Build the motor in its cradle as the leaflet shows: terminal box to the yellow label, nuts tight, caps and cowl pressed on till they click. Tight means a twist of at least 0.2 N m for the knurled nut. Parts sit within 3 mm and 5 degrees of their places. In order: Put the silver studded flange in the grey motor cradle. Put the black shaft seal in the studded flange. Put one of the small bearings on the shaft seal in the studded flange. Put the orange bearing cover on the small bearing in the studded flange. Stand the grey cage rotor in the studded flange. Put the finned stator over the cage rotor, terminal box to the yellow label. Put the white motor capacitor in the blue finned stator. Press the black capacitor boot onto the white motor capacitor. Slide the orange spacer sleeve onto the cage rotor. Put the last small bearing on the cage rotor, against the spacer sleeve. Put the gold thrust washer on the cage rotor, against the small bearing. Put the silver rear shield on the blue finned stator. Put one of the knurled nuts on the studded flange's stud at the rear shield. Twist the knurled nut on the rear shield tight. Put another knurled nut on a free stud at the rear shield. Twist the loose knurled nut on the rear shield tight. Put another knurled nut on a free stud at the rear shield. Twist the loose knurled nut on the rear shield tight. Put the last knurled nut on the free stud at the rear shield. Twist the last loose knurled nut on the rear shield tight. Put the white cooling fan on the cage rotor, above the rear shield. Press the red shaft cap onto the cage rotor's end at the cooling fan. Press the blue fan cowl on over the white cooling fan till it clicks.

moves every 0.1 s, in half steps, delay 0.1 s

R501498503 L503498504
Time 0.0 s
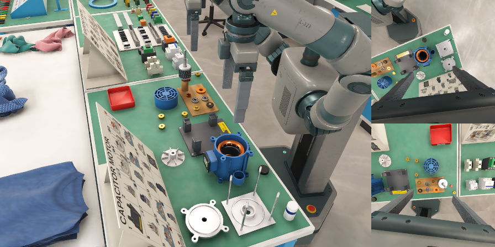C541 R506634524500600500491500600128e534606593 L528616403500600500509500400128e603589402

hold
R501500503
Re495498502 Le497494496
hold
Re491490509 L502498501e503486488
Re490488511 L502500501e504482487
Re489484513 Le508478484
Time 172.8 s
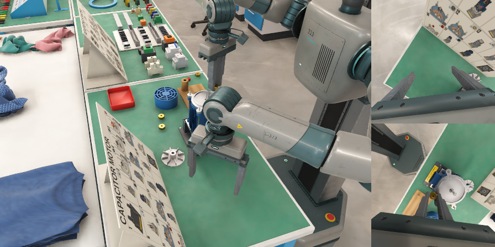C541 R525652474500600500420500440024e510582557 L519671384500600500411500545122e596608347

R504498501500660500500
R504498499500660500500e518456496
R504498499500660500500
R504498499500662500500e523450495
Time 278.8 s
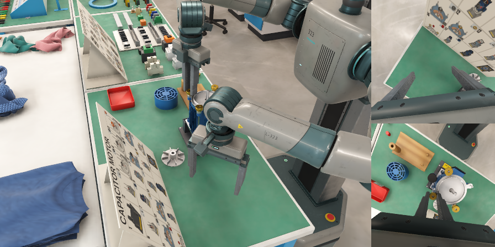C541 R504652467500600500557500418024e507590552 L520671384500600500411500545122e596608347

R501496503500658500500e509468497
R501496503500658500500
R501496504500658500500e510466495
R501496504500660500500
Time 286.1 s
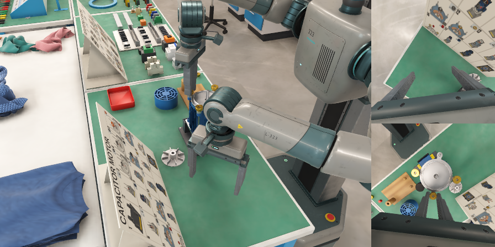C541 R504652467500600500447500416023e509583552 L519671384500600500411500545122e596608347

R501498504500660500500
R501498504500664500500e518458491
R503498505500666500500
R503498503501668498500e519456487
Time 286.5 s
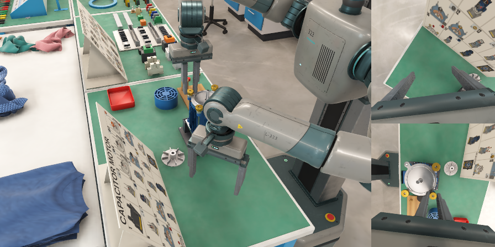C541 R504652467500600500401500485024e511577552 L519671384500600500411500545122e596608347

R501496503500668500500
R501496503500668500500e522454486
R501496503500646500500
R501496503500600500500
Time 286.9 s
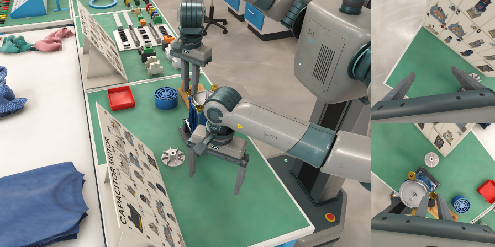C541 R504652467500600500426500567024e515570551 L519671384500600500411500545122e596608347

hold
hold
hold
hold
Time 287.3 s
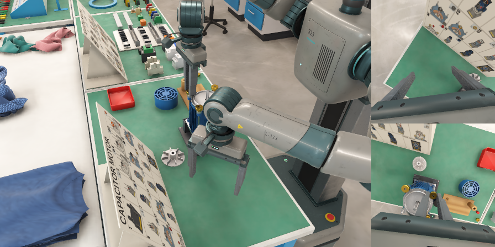C541 R504652467500600500460500592023e516567550 L519671384500600500411500545122e596608347

hold
R501498503499550502500e509484492
R501498503499590502500
R501498504500590500500
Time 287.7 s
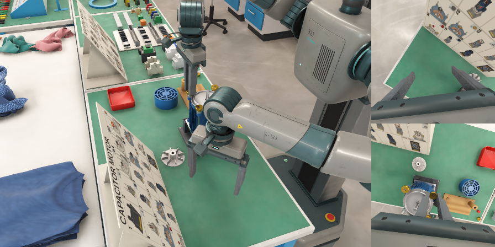C541 R504652467500600500465500594023e517566550 L519671384500600500411500545122e596608347

R501496504500560500500
hold
hold
hold
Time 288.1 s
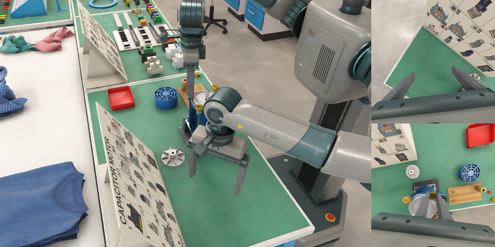C541 R504652467500600500502500600023e518563549 L519671384500600500411500545122e596608346

hold
R501498504500502500515
R501496504
hold
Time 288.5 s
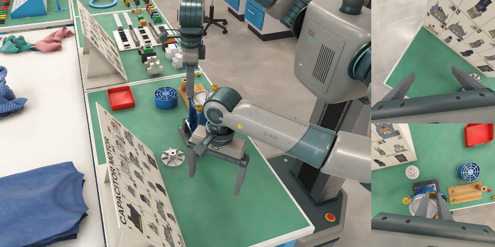C541 R504652467500600500504500600037e518563549 L519671384500600500411500545122e596608347

hold
hold
R502494501
R501490503
R503478509
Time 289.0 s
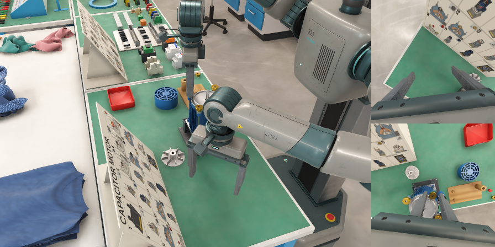C541 R504652467500600500505500600038e519563549 L519671384500600500411500545122e596608347

R503468522499498502500e509486518
R508470553499488502500e509486549
R511478586500476500500e506492582
R515498625500456500500e500510620
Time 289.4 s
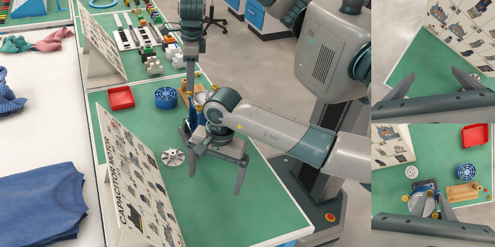C541 R504648471500600500502500600038e520561552 L519671384500600500411500545122e596608347

R516514653500438500500e499528647
R519532669500420500500e502546663
R520542673500410500500e509560670
R522548674501400498500e517570670
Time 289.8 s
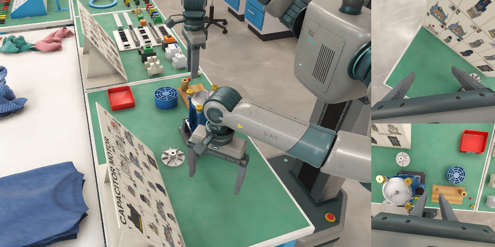C541 R506650494499600499469501595038e521563573 L519671384500600500411500545122e596608347

R522552674503396499500e526580667
R522556674503392499500e538586664
R520560673502392501500e550592660
R519564671502394501500e563596658
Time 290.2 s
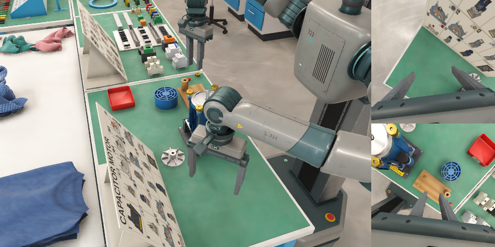C541 R509658521500600499423501564038e525574601 L519671384500600500411500545122e596608347

R519570669502398501500e574600649
R521578663502402501500e585602638
R521584657502410501500
R520594642502424501500
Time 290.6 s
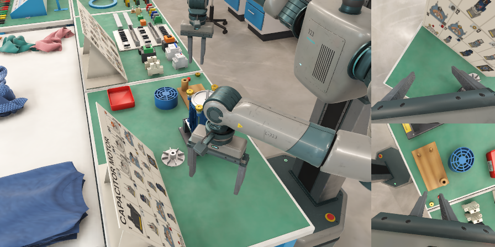C541 R512670547500600499401500514038e536590626 L519670384500600500411500545122e596608347

R516600621502442501500
R513596589502462501500
R507580555
R506552527
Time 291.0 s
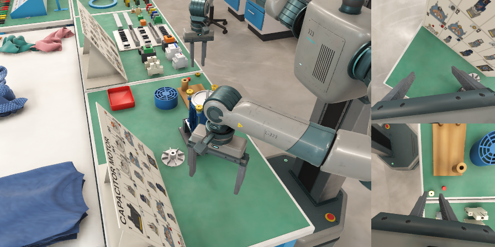C541 R514685565500600499401500483038e550605641 L519670384500600500411500545122e596608347

R503528509
hold
R502502501
hold
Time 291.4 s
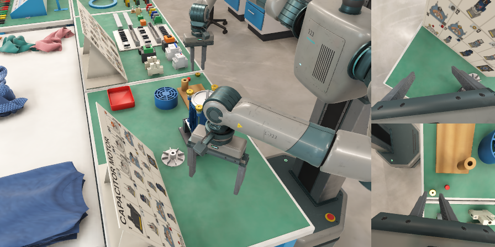C541 R515690567500600499402500481038e552608643 L519670384500600500411500545122e596608347

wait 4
R501496496
hold
hold
R503498497
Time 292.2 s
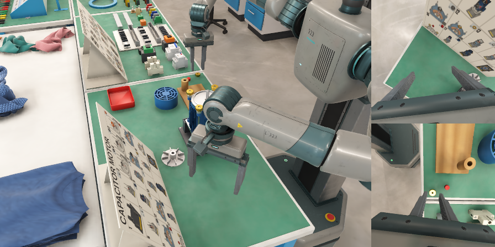C541 R515690567500600499402500481038e552608643 L519670384500600500411500545122e596608347

hold
hold
hold
R504518499
R506536500
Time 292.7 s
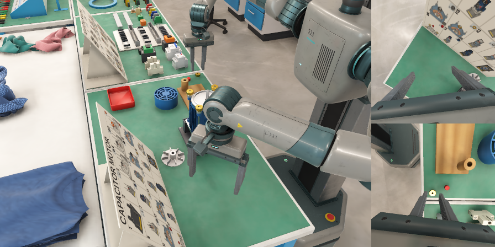C541 R515690567500600499402500481038e551608643 L519670384500600500411500545122e596608347

R506546500
R504542499
R502526501
R502514501
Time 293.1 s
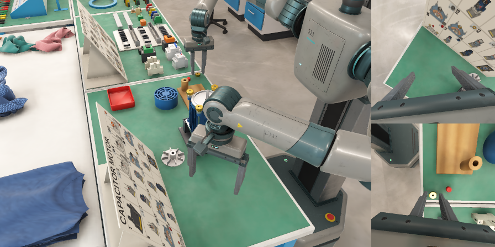C541 R515696567500600500402500481038e551610642 L519670384500600500411500545122e596608347

R502504501
hold
hold
hold
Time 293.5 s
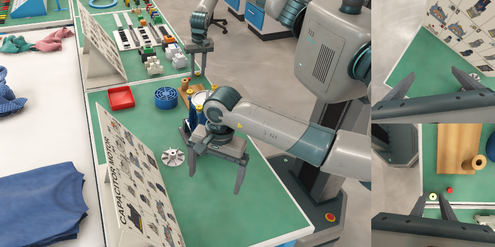C541 R515698567500600500402500481038e550610642 L519670384500600500411500545122e596608347

R503498499500500500481
hold
hold
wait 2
R502496501
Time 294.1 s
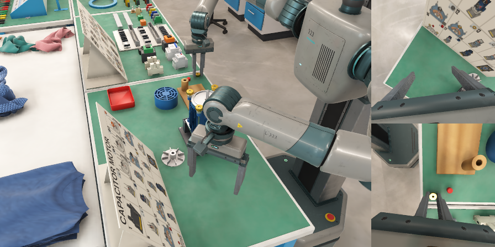C541 R515698567500600499402500481023e550610642 L519670384500600500411500545122e596608347

R503486499
R503468497
R504442480502494501500
R508414456502482501500
R513396424500462500500
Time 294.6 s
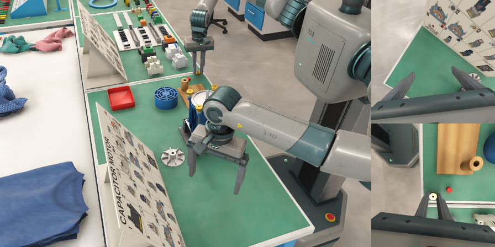C541 R515694566500600500402500481023e551609642 L519670384500600500411500545122e596608347

R518390394500440500500
R524392373500420500500
R526398359500404500500
R529406351501392498500e406410371
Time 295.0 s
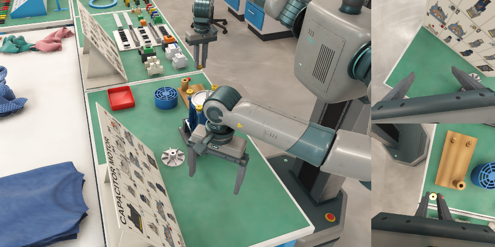C541 R517678552500600500410500456023e541600633 L519670384500600500411500545122e596608347

R529412345501384498500e410414360
R529418343498378499500e420420349
R528420341498374499500e427432345
R529424339498372499500e437442342
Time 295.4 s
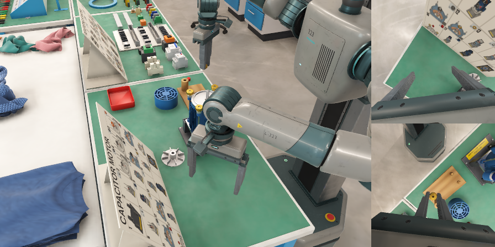C541 R521664529500600501452501413023e527587612 L519671384500600500411500545122e596608347

R529428337498370499500e443452336
R531432337498372499500e452462334
R532434336498374499500e461472333
R530438335498378499500e470478330
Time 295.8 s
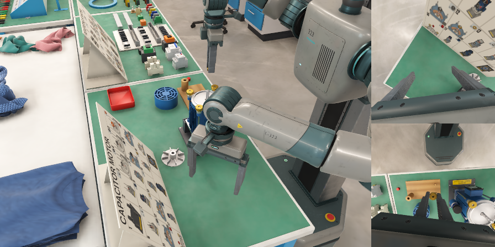C541 R525653504500600501519501402023e517577587 L519670384500600500411500545122e596608347

R531442333498384499500e477488328
R531450333498392499500e486494327
R530460335498404499500e494504329
R527480349498422499500e501512344
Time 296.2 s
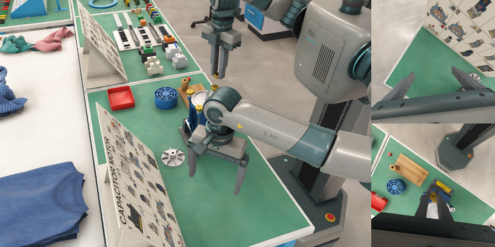C541 R529644477500600501574500433023e513574560 L519670384500600500411500545122e596608347

R524504373497448501500e503520370
R518526409497470501500e502524406
R511542447
R504542474
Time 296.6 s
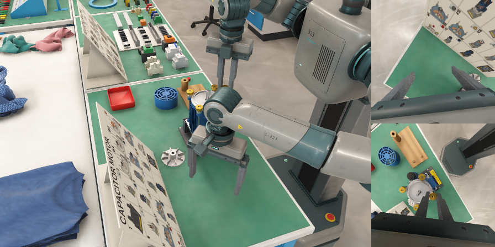C541 R532643455500600501593500462023e513576538 L519671383500600500411500545122e596608347

R501530492
hold
hold
hold
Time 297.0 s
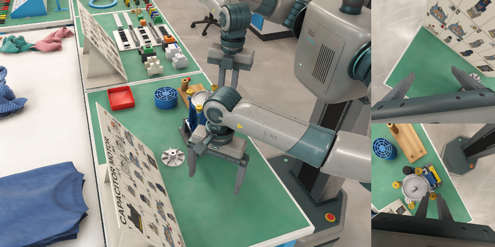C541 R533648452500600500593500464023e512579535 L519671384500600500411500545122e596608347

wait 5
R503498505
hold
hold
R501498504
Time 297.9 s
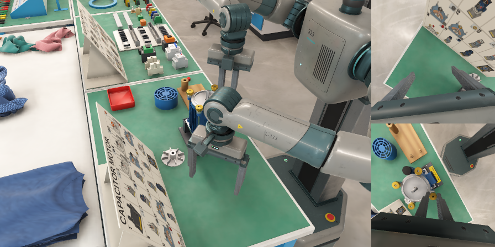C541 R533649452500600500593500464023e512579535 L519671384500600500411500545122e596608347

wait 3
R503500505
R503502505
R503506505
R501510503
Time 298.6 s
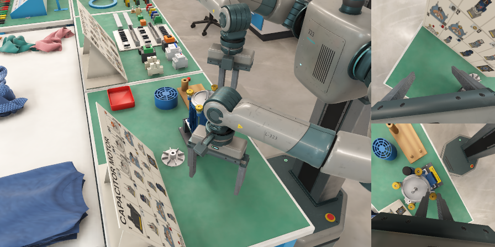C541 R533649453500600500593500464023e512579535 L519671384500600500411500545122e596608347

R501512503
R501514503
R501514503
R501514503
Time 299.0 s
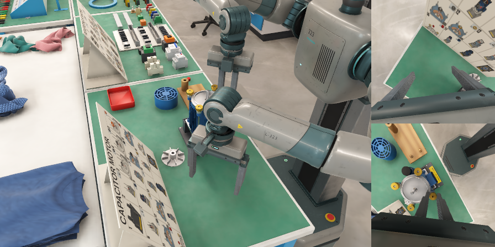C541 R533651453500600500593500464023e512580535 L519671384500600500411500545122e596608347

R501512503
R503510503
R501498503
hold
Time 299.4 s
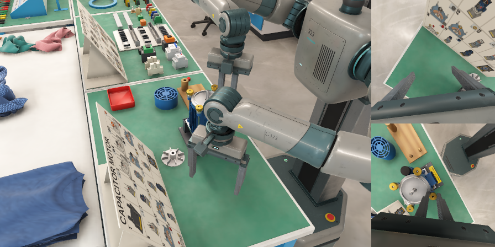C541 R533652452500600500593500464023e511581535 L520670384500600500411499545122e596608347

hold
hold
hold
hold
R503498505500548500500
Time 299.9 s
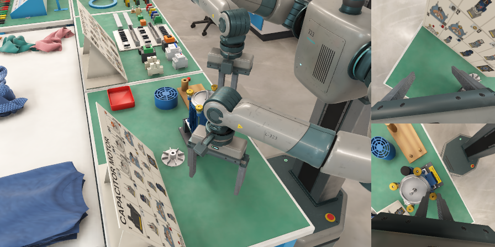C541 R533652452500600500593500464023e512581535 L519671384500600500411500545122e596608347

R503498503500594500500e508476501
R503498503500636500500
R503498503500654500500e520454498
R503498503500662500500
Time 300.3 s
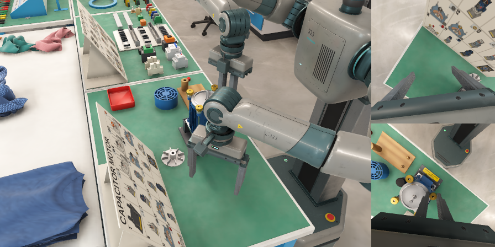C541 R533652452500600500566500425023e513579535 L519671384500600500411500545122e596608347

R503498503500664500500e525448496
R503498503500666500500
R501498503500666500500e530444491
R501498503500666500500
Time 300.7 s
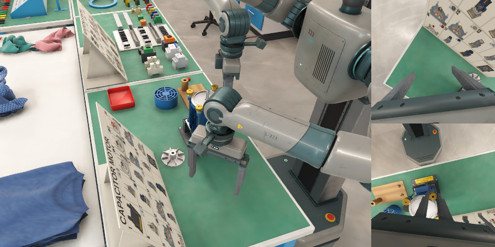C541 R533652452500600500484500401023e516571535 L519671384500600500411500545122e596608347

R501498503500666500500e538440487
R501498504500666500500
R501498504500668500500e544438483
R501498504502668501500
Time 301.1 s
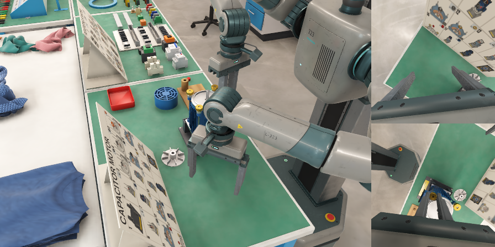C541 R533652452500600499413500451023e522561534 L519671384500600500411500545122e596608347

R501498504502666501500e553436475
R503498505502666501500e558438471
R503498505500666500500e563438468
R503498505500666500500e566440465
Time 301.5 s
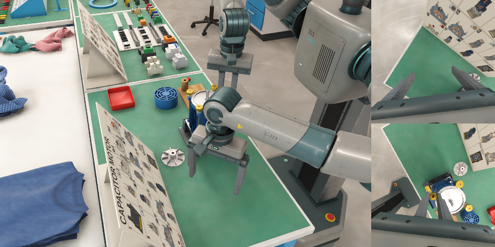C541 R533652452500600500407500538023e529551531 L519671384500600500411500545122e596608347

R503498505500666500500
R503498505500666500500e574446455
R503498505500666500500
R503498505500666500500e584452446
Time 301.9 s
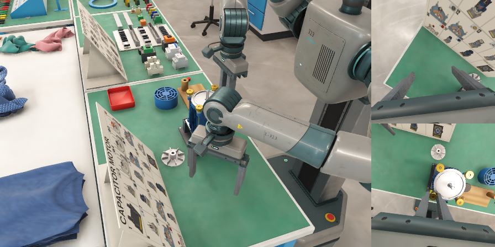C541 R532652452500600500472500596023e540541526 L519671384500600500411500545122e596608347

R503498505500666500500
R503498505500660500500
R503498505502652501500e562478453
R503498505502622501500e538490468
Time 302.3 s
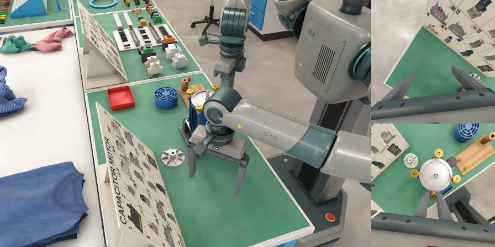C541 R533652452500600499556500583023e553534519 L519671384500600500411500545122e596608347

R503498505502578501500
hold
R503498505500514500500
hold
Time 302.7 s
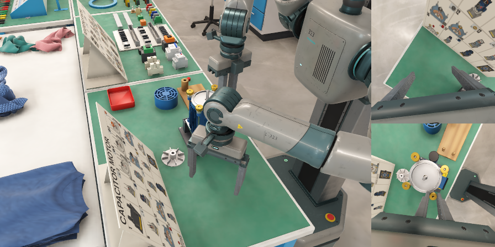C541 R533652452500600500586500552023e559532515 L519671384500600500411500545122e596608347

hold
hold
R503500503500452500514e429532535
R505500504501406498508e366568571
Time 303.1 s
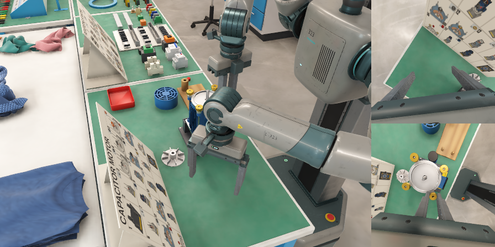C541 R533652452500600500586500551024e559532515 L519671384500600500411500545122e596608347

R501498503500366500500e321608594
R493498502498350499500
R494496500497342501500
R496496499497340501500
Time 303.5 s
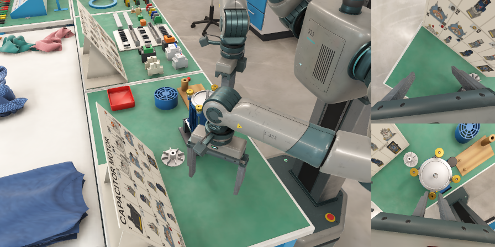C541 R533653453500600500534499594031e538543527 L519671384500600500411500545122e596608347

R503496499500338500500e431578523
R502498501500338500500
R499498502500338500500e451568513
R499500502500338500500
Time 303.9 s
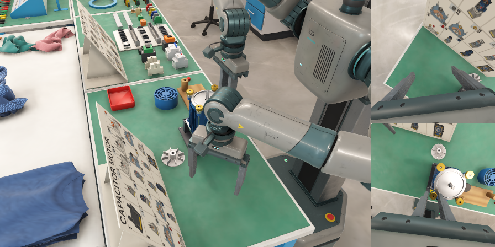C541 R533652452500600500450500587031e525556532 L520670384499600500411499545122e596608346

R501498503500338500500e461562508
R503498503500338500500
R503498503500338500500e467558504
R501498503500338500500
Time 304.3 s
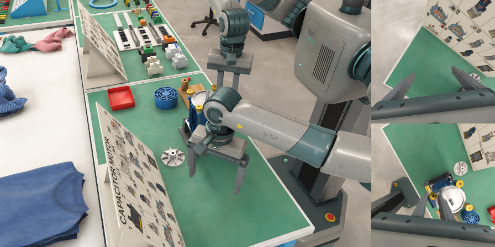C541 R533652452500600500401500517031e519566534 L519671384500600500411500545122e596608347

R501498503500338500500e472556501
R501498503500338500500
R501498503500338500500e477554499
R501498503500338500500
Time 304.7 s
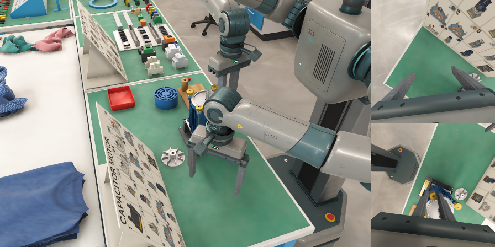C541 R533652452500600500424500435031e514574535 L519671384500600500411500545122e596608347

R501500503500338500500e482548498
R501500503500338500500
R501498504498342499500e486542497
R501498503498348499500e492528499
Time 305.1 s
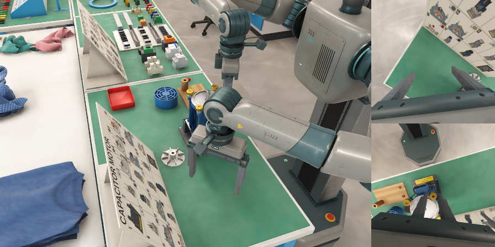C541 R533652452500600500501500400031e511582534 L519671384500600500411500545122e596608347

R501498503498350499500
R501498503500348500500e493528496
R501498503500342500500
R501498503500340500500e491534497
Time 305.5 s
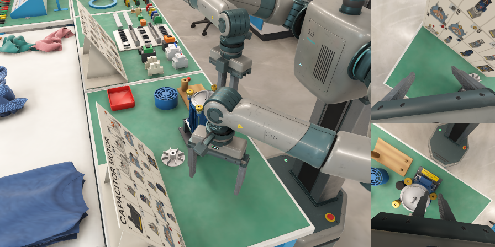C541 R533652452500600500574500432031e510587534 L519671384500600500411500545122e596608347

R501500503500368500500
R501498503500416500500
hold
hold
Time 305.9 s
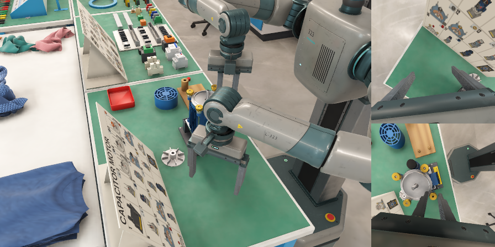C541 R533652452500600501600500492031e509591533 L519671384500600500411500545122e596608347

hold
hold
R501498503498506499488
R501498503497546501500
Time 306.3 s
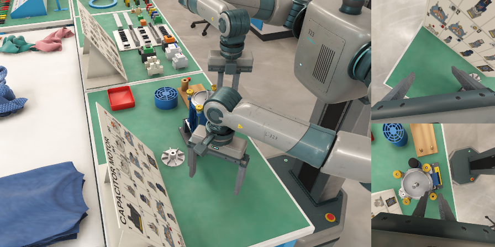C541 R533652452500600501600500495031e509591533 L519671384500600500411500545122e596608347

R501498503499594502500
R501498503500630500500e508472503
R501498503500648500500
R501498503500656500500e511460504
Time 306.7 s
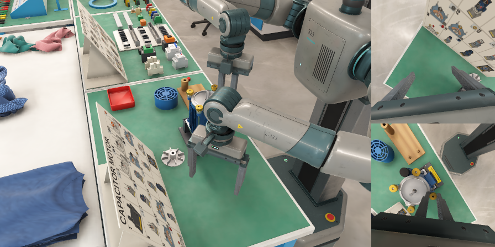C541 R533652452500600500587500450024e509589534 L519671384500600500411500545122e596608347

R501498503500658500500
R501498503500658500500e514456503
R501498503500658500500
R501498504500660500500
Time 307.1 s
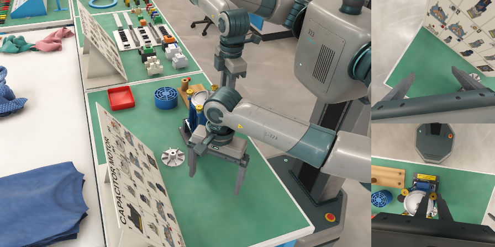C541 R533652452500600500520500402024e511583535 L519671384500600500411500545122e596608347

R501498504500662500500e517456499
R501498504502664501500
R501498504502666501500e525448496
R501498504502666501500
